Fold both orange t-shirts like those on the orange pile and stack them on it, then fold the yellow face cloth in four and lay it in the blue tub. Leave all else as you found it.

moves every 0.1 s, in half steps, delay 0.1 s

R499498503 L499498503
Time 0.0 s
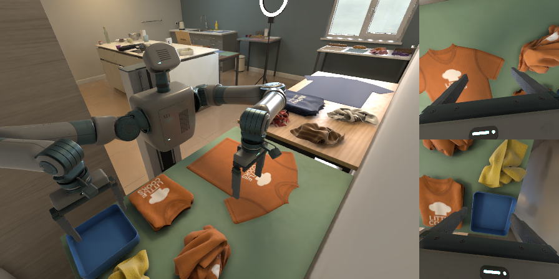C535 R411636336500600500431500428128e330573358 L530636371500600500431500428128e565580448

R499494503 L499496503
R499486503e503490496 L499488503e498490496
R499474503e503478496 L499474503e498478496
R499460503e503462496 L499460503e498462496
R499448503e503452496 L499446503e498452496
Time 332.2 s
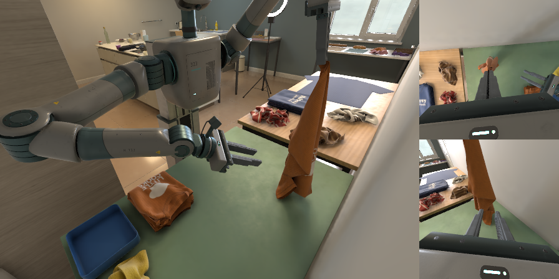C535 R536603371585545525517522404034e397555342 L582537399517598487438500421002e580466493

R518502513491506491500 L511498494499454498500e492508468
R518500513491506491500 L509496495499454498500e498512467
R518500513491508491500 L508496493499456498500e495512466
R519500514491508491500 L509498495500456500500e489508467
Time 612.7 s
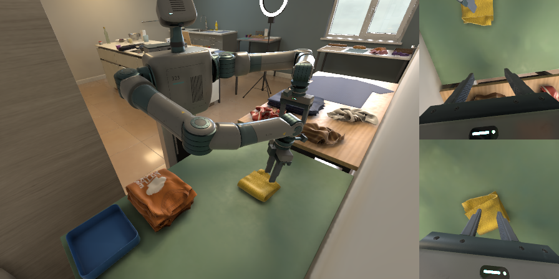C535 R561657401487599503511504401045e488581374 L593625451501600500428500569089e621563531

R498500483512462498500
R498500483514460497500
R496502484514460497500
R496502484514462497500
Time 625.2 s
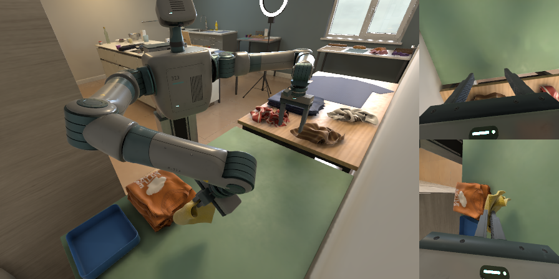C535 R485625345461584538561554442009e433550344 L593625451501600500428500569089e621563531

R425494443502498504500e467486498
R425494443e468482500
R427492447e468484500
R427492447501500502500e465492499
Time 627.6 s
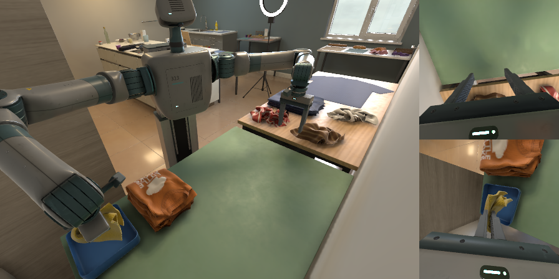C535 R410622331458582540559558444009e372546351 L593625451501600500428500569089e621563531

R433498560
R446498551
R464498534
hold
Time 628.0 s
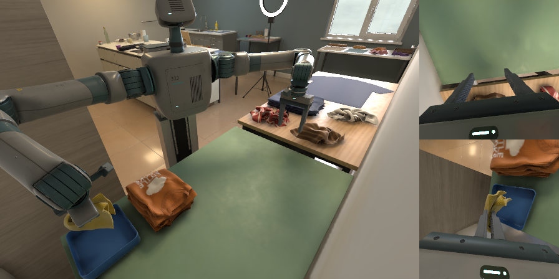C535 R400622340458581540559558444009e359548357 L593625451501600500428500569089e621563531

hold
hold
hold
hold
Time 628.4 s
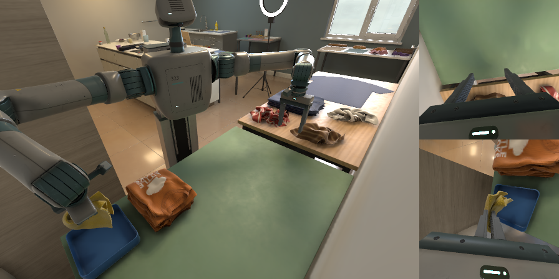C535 R398622341458581541559559445009e357549359 L593625451501600501428500569089e621563531

hold
hold
hold
hold
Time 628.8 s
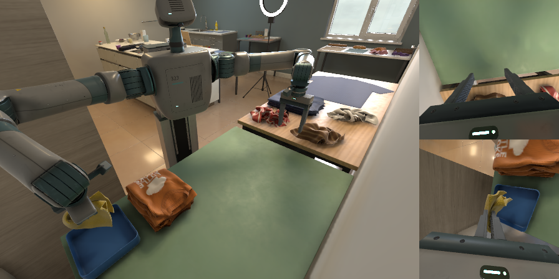C535 R398622341458581541559559445009e357549359 L593625451501600500428500569089e621563531

hold
hold
hold
hold
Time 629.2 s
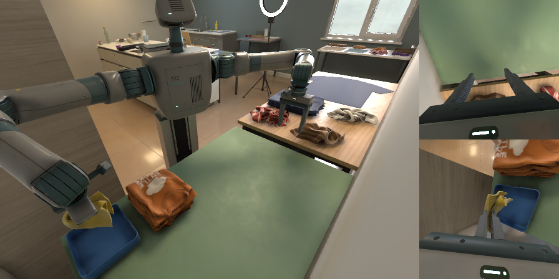C535 R398622341458581541559559445009e357549359 L593625451501600500428500569089e621563531

hold
hold
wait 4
R493498508
R486498517501500502500e489494509
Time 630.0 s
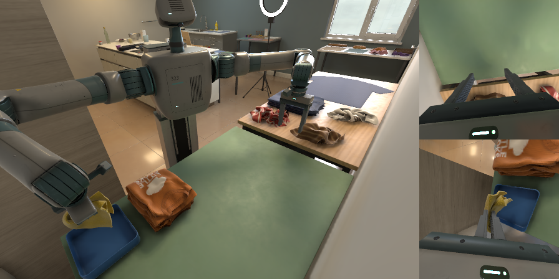C535 R398622341458581541559559445009e357549359 L593625451501600500428500569089e621563531

R476496527
R468496534
R464496538504500503500
R462498539
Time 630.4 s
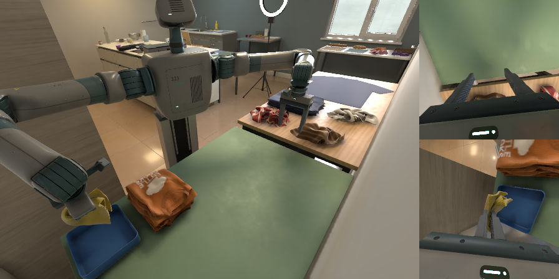C535 R395622345457581541559559445009e354548361 L593625451501600500428500569089e621563531

R462498539
R462498539502500504500
R462498539502500504500
R463498541
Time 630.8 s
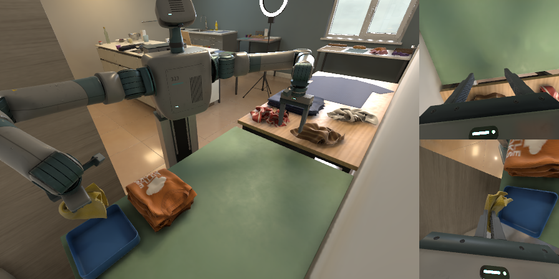C535 R389622351456580542558560445009e347551365 L593625451501600500428500569089e621563531

R463500541504502503500
R461504542505500504500e471508523
R460510540e471504525
R462514539505500504500e472502524
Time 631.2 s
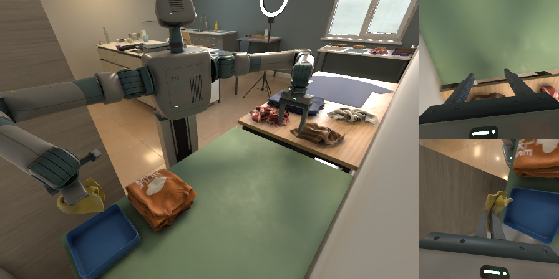C535 R383622357455579543557562446009e341554370 L593625451501600500428500569089e621563531

R466518534505500504500
R473520529
R479530523
R485538518
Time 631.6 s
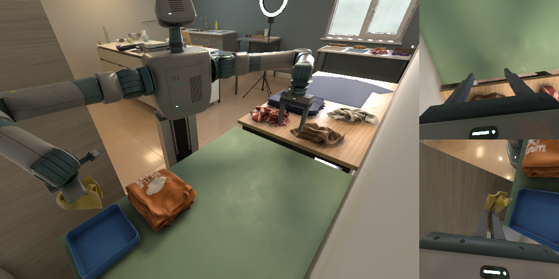C535 R378625362454577544556564447009e337555373 L593625451501600500428500569089e621563531

R489540513
R493536508
R496524505
hold
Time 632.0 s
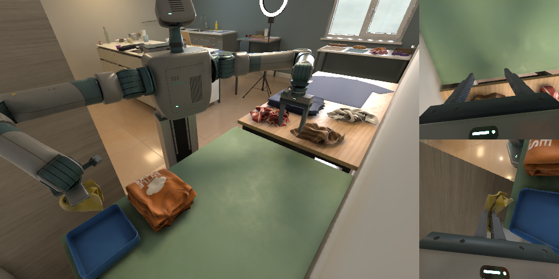C535 R376632364454576545556564448009e336557374 L593625451501600500428500569089e621563531

hold
R499500503
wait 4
R501498502
R502498504
hold
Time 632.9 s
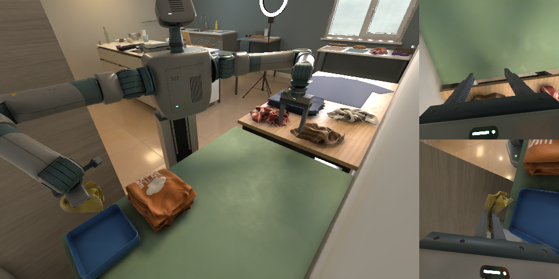C535 R376633364454577544556564447009e336557374 L593625451501600500428500569089e621563531

hold
hold
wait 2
R502502499
R504506495501500502500
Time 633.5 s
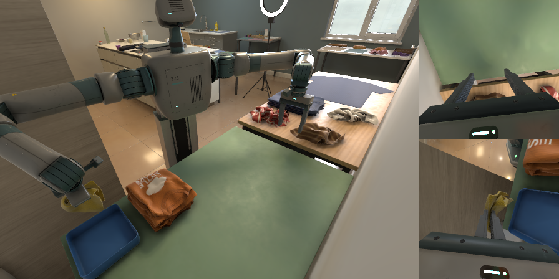C535 R376633364454577544556564447009e336557374 L593625451501600500428500569089e621563531

R507512492
R510516490502500504500
R511520487502500504500
R513520486502500504500
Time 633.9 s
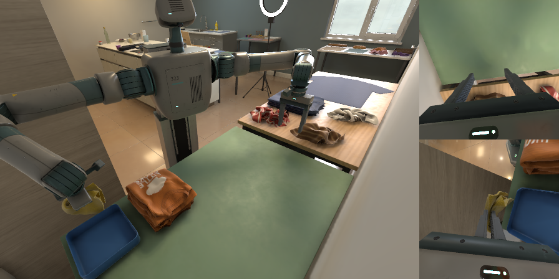C535 R378635362453576545555565448009e338557372 L593625451501600500428500569089e621563531

R515520485
R515518485502500504500
R515518485
R515516485
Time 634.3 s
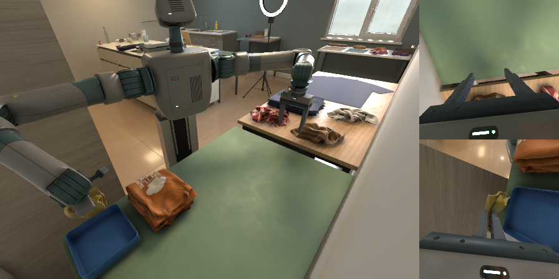C535 R380638360452575546554567448009e343556368 L593625451501600500428500569089e621563531

R516516484501500502500
R516516484
R516516484501500502500e537492473
R515514482501500502500
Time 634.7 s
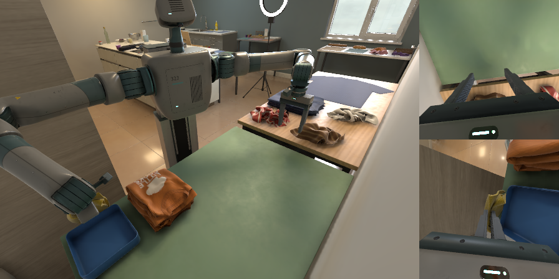C535 R382641357451574546553568449009e347556364 L593625451501600500428500569089e621563531

R515514482
R518514483501500502500
R518512483
R518512483501500502500
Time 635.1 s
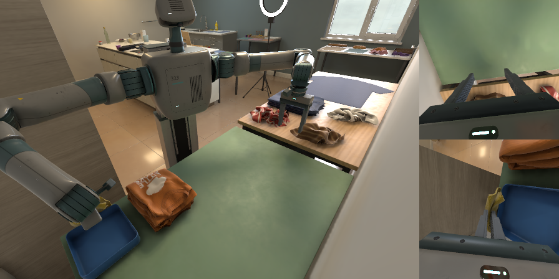C535 R385644354450573547552568449009e352555361 L593625451501600500428500569089e621563531

R517512481
R517514481501500502500
R517514481
R515514482500500500500
